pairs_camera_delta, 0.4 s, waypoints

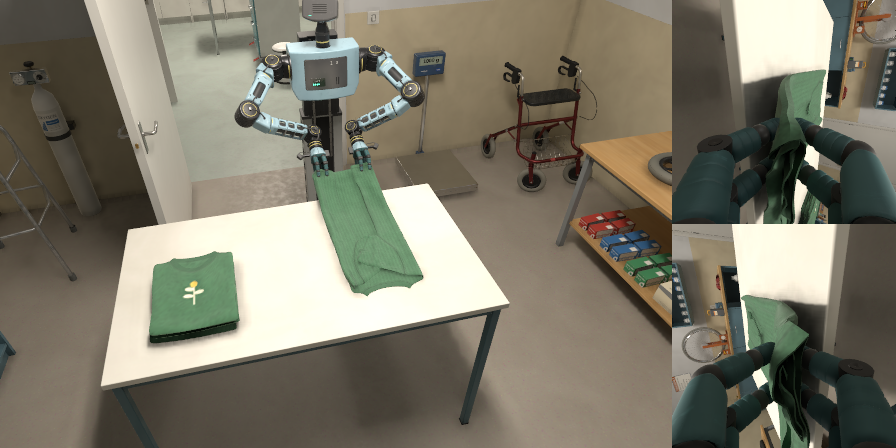R -58 -209 2057, 22 88 -41, -8 44 90, 2, tips 18 -11 128, 19 7 128, -19 8 128, -19 -8 128. L 128 -239 2089, 22 89 -41, 7 -43 -90, 1, tips 19 11 129, 19 -6 128, -19 -8 129, -19 8 129. Base. Camera 1215, -2 -78 -63

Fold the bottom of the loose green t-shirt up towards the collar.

R: position x=-7 y=-55 z=-14 rotation rx=+12.0 ry=-2.0 rz=+2.0 grip=-2 thumb thumb_x=+0 thumb_y=+18 thumb_z=-9 index index_x=+0 index_y=-26 index_z=-17 middle middle_x=+0 middle_y=-28 middle_z=-18 ring ring_x=+0 ring_y=+27 ring_z=-17 | L: position x=-7 y=-55 z=-14 rotation rx=+11.8 ry=-1.9 rz=+1.8 grip=-1 thumb thumb_x=+0 thumb_y=-20 thumb_z=-10 index index_x=+0 index_y=+28 index_z=-19 middle middle_x=+0 middle_y=+29 middle_z=-20 ring ring_x=+0 ring_y=-30 ring_z=-19 | base forward=+0 left=+0 turn_left=+0.0
